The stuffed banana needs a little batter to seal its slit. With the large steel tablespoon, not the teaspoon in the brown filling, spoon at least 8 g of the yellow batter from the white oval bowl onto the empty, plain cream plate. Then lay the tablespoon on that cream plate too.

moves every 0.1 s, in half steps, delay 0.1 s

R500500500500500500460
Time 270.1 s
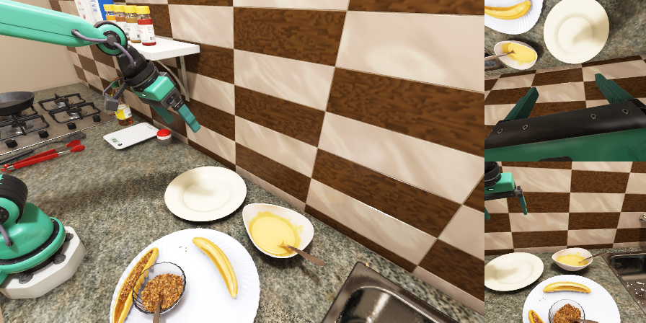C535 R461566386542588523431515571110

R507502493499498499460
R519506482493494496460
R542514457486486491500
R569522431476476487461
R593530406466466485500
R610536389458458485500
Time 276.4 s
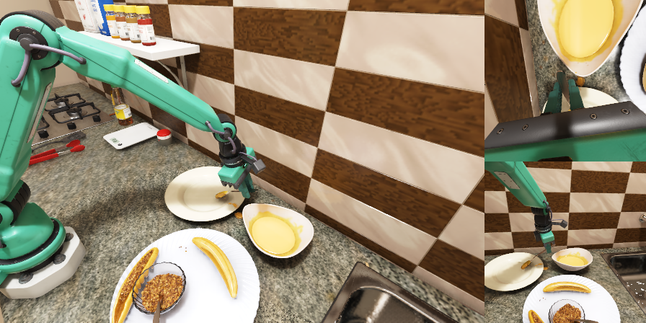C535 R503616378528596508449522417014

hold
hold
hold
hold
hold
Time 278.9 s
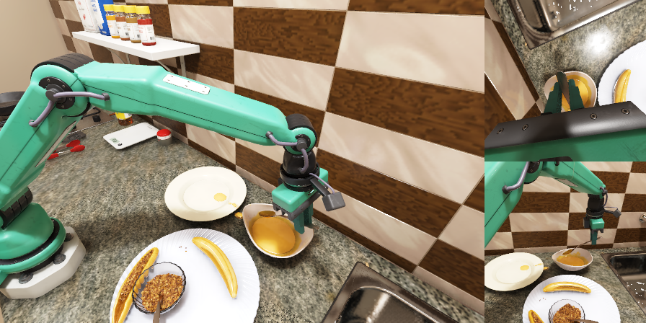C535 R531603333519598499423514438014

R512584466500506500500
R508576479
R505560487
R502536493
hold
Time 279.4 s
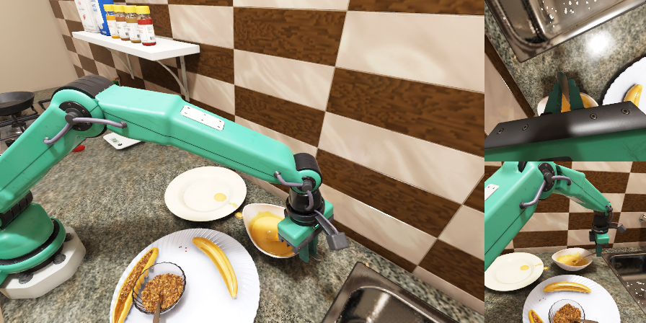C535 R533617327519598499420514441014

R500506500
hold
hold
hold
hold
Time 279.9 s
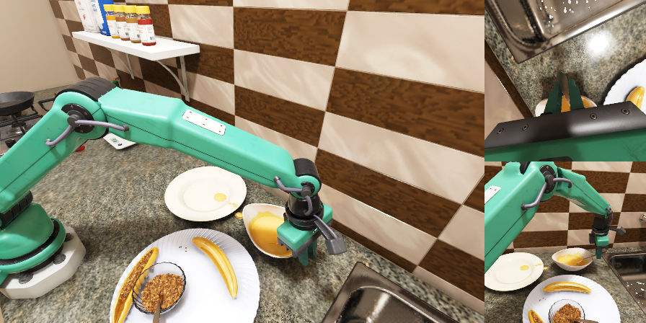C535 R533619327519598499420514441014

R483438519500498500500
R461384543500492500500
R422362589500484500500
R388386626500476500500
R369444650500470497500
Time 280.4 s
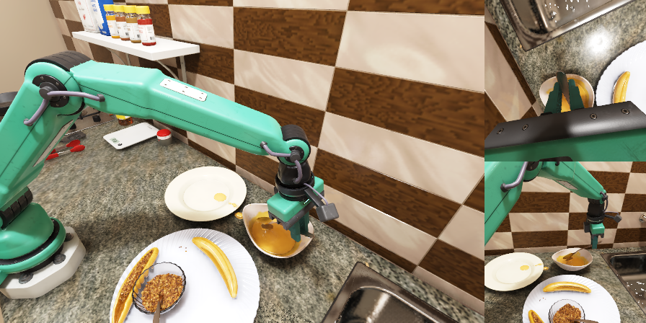C535 R526603335519598500424515437014

R368498651500468494500
R375546642500468492500
R391578626502470490500
R411592604503476492500
R438588574502484493500
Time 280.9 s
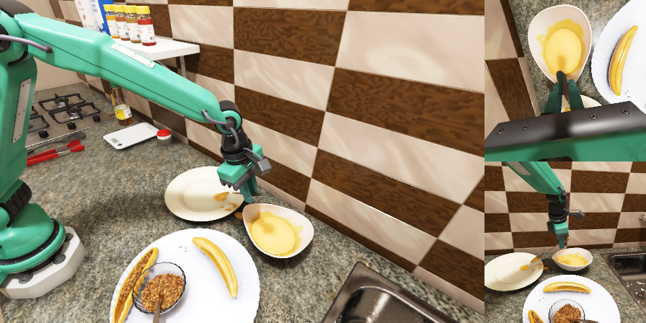C535 R502606362524597504439519423014

R461568543503490494500
R478540521502494496500
R490518510502498496500
hold
hold
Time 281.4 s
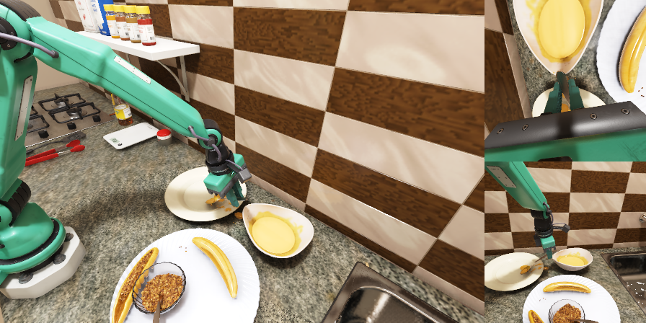C535 R495616370528596507445522419014

R500498500
hold
hold
hold
hold
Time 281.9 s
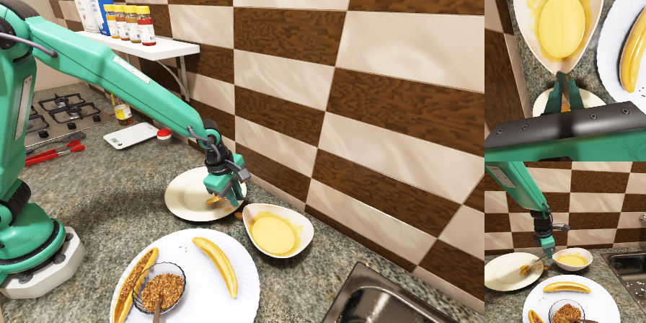C535 R495616370528596507445522420014

R507480493499502501500
R516460482500504503500
R528444471498508504500
R536440460498510507500
R548438446498514507500
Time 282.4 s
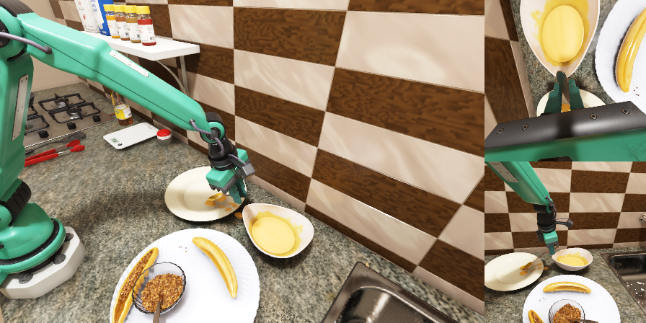C535 R498610367527596506442521421014

R561438431498518507500
R574444415500520506500
R586454404500522506500
R600476393500522506500
R610494389500522506500
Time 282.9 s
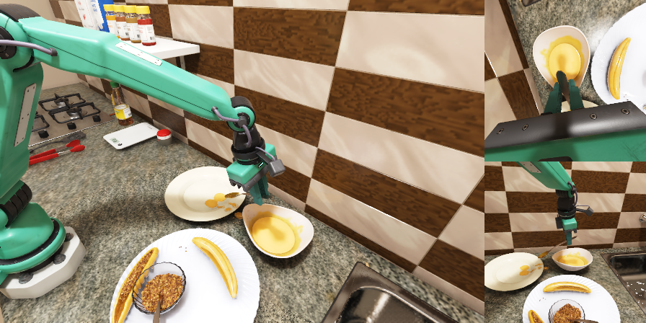C535 R511599352523597502432517429014

R610512392500522506500
R598522400500520506500
R574540418500516503500
R547560436500512500500
R524578455
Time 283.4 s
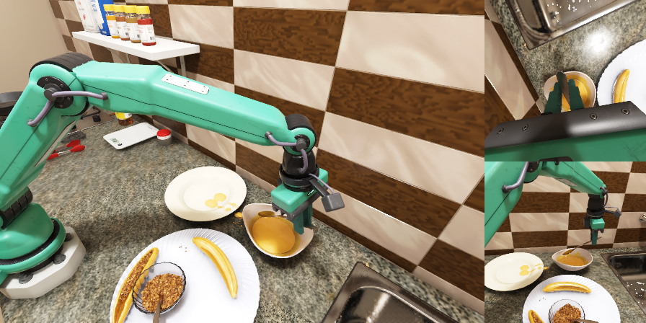C535 R531603333518598499422514439014

R513584468
R506576480500502500500
R505560487500502500500
R502536493
hold
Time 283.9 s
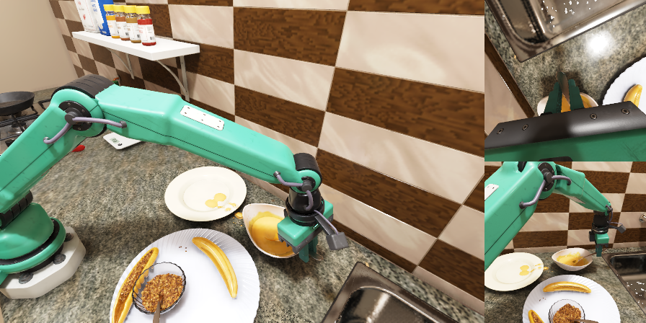C535 R533617327519598499421514441014

hold
hold
hold
R485440522500496500500
R464384552500492500500
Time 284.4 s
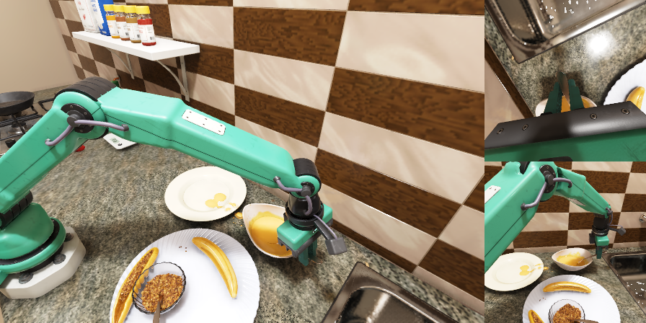C535 R533619327519598499421515441014

R427360606500482500500
R393386652500472500500
R376450677500464497500
R373506680502462493500
R383556664500464492500
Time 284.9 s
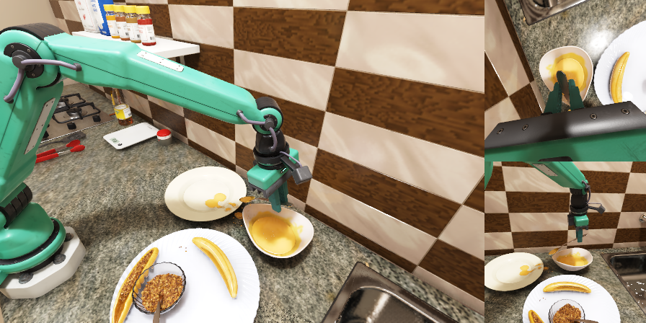C535 R517598350521598502431516429014

R398586645502468490500
R423594610502474493500
R447584572502482493500
R469560540503490494500
R483532519503496494500
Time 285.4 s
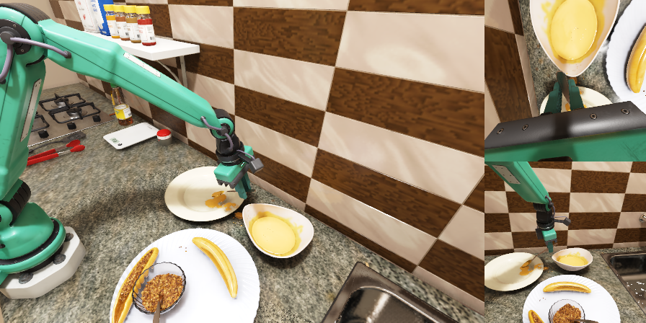C535 R500614374526596507447520418014

hold
hold
hold
R500500500500500500500
hold
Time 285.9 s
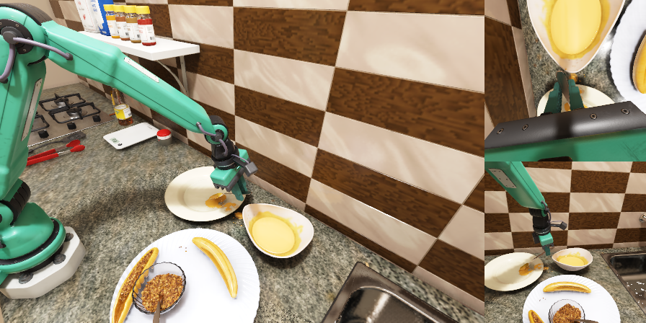C535 R498616375528596508448522418014

hold
hold
R506480492499502501500
R515460481500504503500
R526444467498508504500
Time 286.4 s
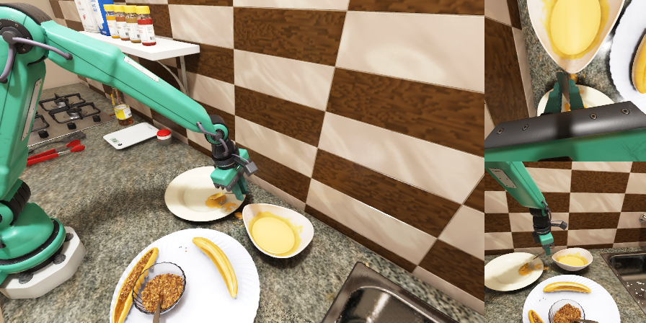C535 R499615375527596508448522418014

R534440454500512506500
R545438437498516507500
R555436422498520507500
R567442405498522507500
R577454390500524506500
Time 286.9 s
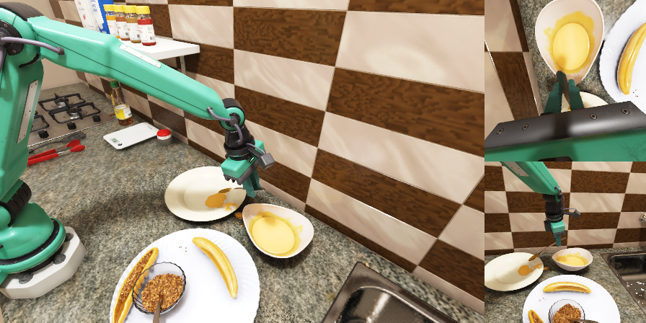C535 R507603364524597505439519423014

R590476377500526506500
R600494371500526506500
R599512375500526506500
R589522385500522506500
R566542407500518503500
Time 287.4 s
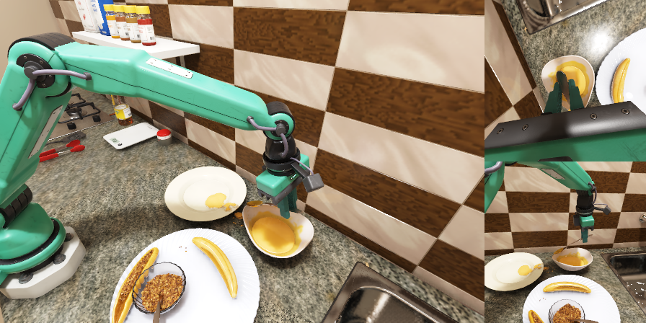C535 R525599340520598500426515435014

R541560430500512500500
R522578454500508500500
R512584466
R508576479500504500500
R505560487
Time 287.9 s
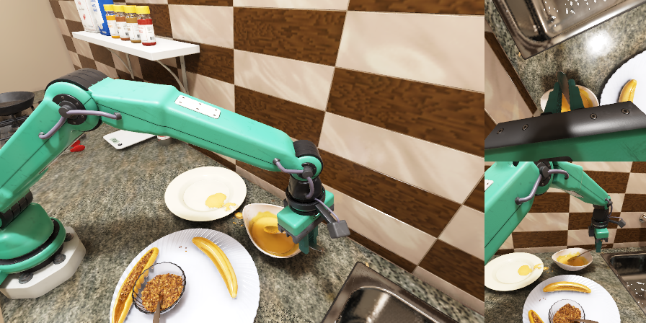C535 R533612328519598499421514441014

R503536494
hold
hold
hold
hold
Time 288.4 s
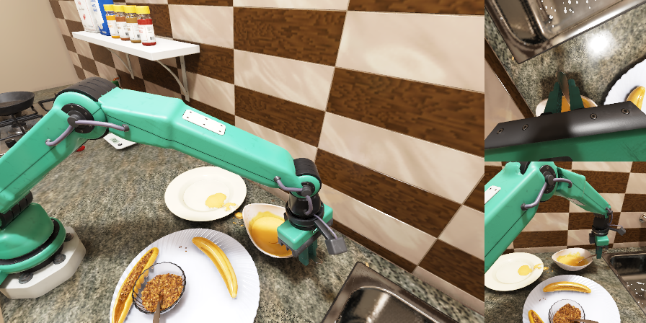C535 R533619327519598499420515442014

hold
R483440519500496500500
R459384544500492500500
R422362586500484500500
R388386621500478500500
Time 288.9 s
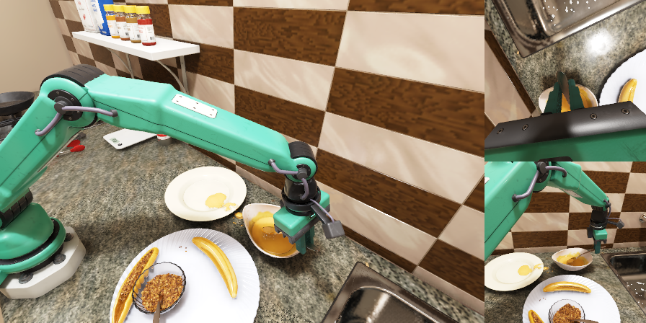C535 R530608331520598499422515440014

R367434650500470500500
R355476664500464497500
R353514671500460494500
R355548672502458493500
R366572664502460493500
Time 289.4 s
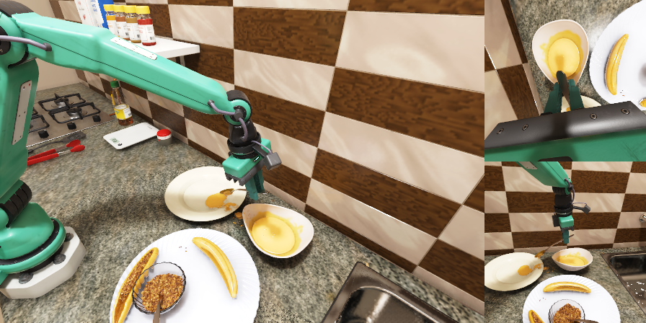C535 R504599360522598504437517424014

R388584638503464494500
R414582607502472496500
R440572574502480496500
R462556547503488494500
R480532525503494494500
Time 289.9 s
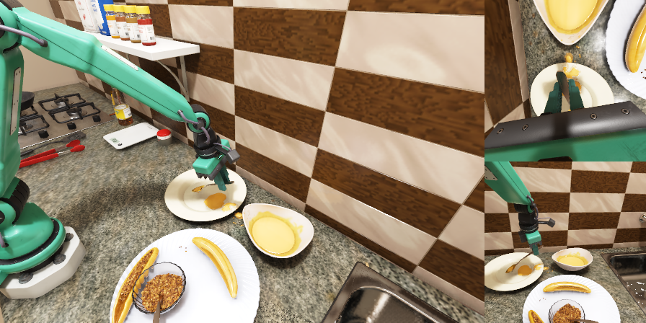C535 R485614383524597510455520413014

R488514511
hold
R499500501501500499500
hold
hold
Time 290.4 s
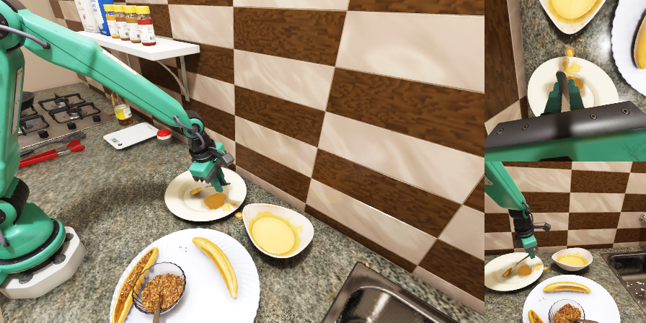C535 R483616385527596511457522412014

hold
hold
hold
R497498497501506501500
R496498493504512502500
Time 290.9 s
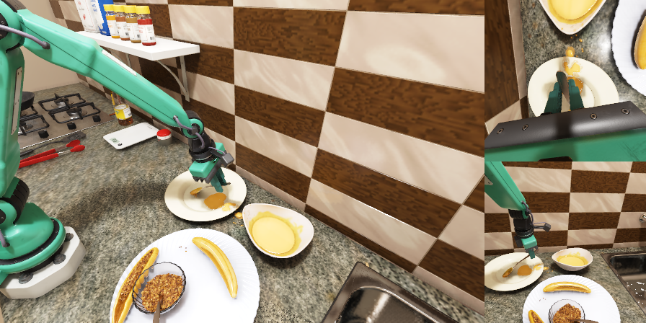C535 R483616385527596511457522412014

R489496486507524502500
R485498481510534502500
R482500478513542502500
R479502478514546503500
R475504480514548503500
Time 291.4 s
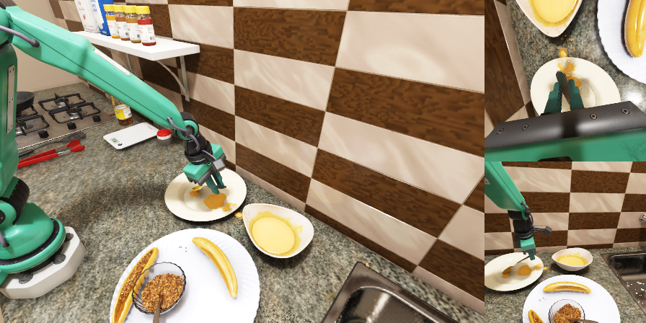C535 R481616382528595511441527424014

R472506482515548505500
R469510485515548505500
R469512488515548505500
R469514494517548503500
R466516496517548503500
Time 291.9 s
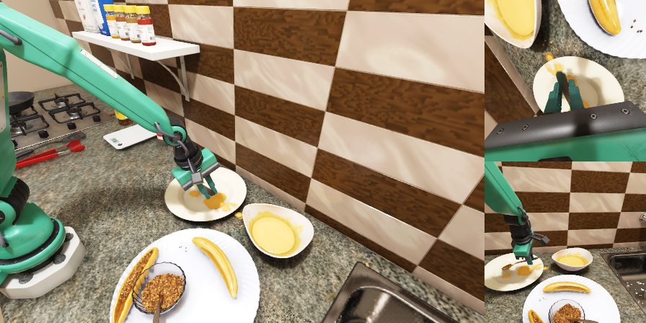C535 R475618378530595511419531451014

R465518501518548505500
R465518503518546505500
R463522508517546506500
R462524512518546505500
R463526516520546506500
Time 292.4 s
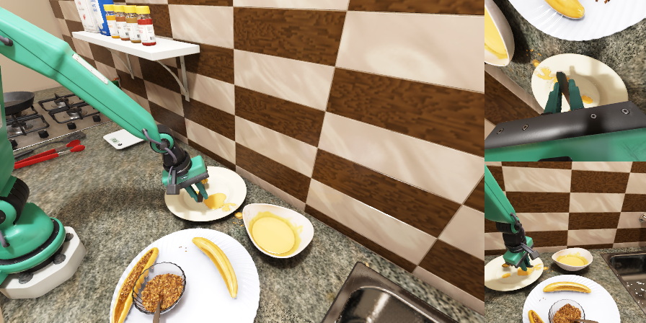C535 R468621378531594513407533484014

R464530520520546506500
R464534523520544506500
R466540525520542506500
R473540521515534505500
R481536518513524505500
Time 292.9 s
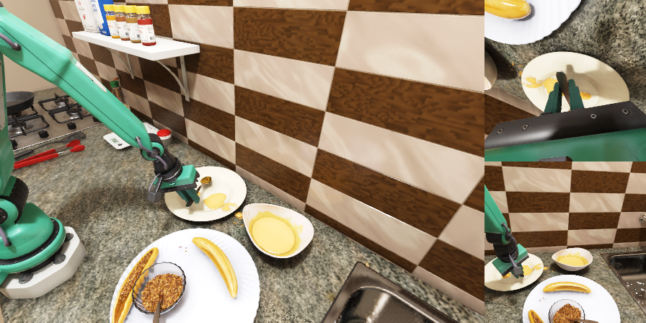C535 R461628382532594516406529518014

R488524511
hold
hold
R499502501
R500502500500500500500
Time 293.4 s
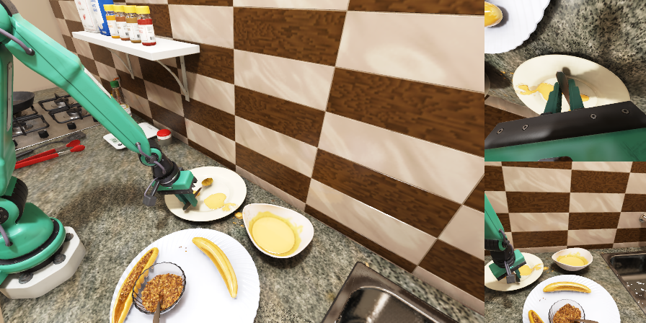C535 R459632384532593517407527526014

hold
R500500500500500500511
hold
hold
R500500500
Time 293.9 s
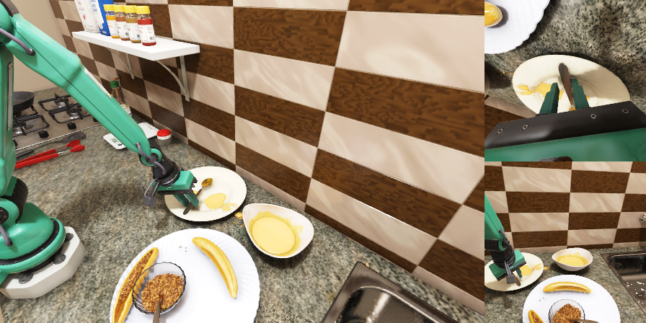C535 R459632384532593517407527526025

R499494499
R496482498
R490458496
R483428491501500499500
R483398491502500496525
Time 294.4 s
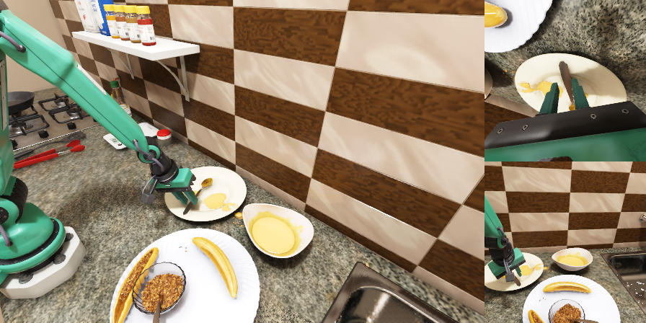C535 R459628384532593517407527526025

R486374491503500494500
R493366496503500494500
R500368500504500493500
R506388503503500494500
R507416504503500494500
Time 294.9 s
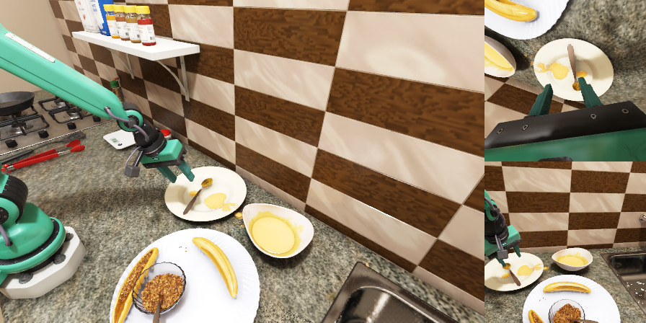C535 R457604382535592519408530527050

R506446503
hold
hold
hold
hold
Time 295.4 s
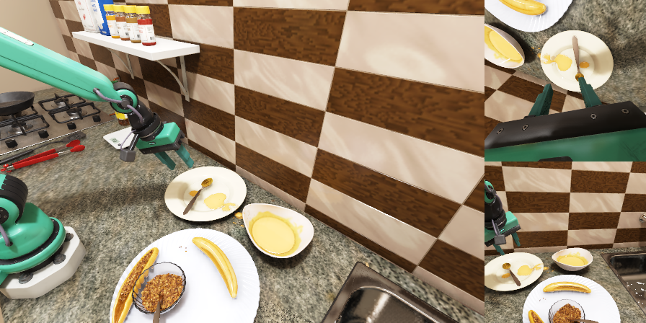C535 R457595383537591520409531527050

hold
hold
hold
hold
hold
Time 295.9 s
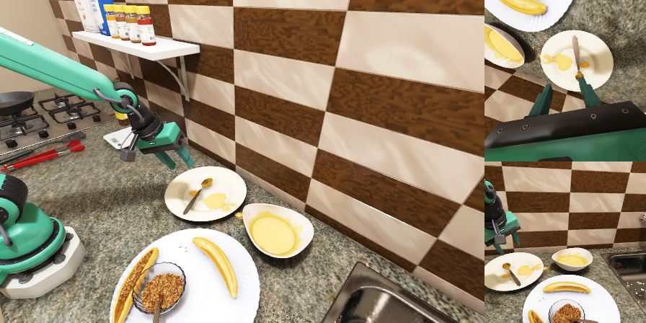C535 R457595383537591520409531527050

hold
hold
hold
hold
hold
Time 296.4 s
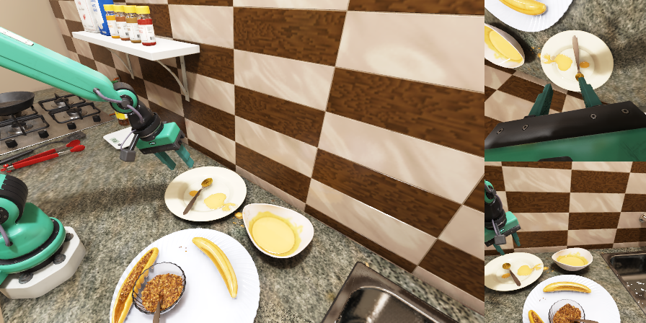C535 R457595383537591520409531527050

hold
hold
hold
hold
hold
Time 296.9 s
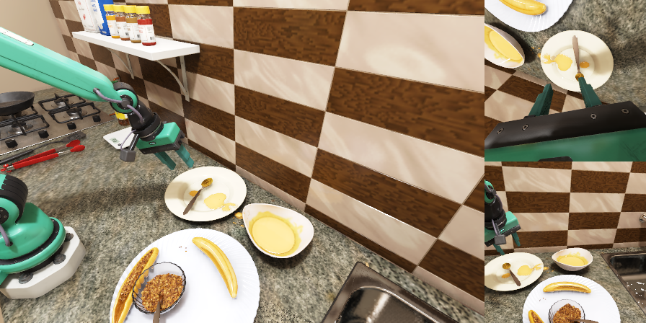C535 R457595383537591520409531527050

done
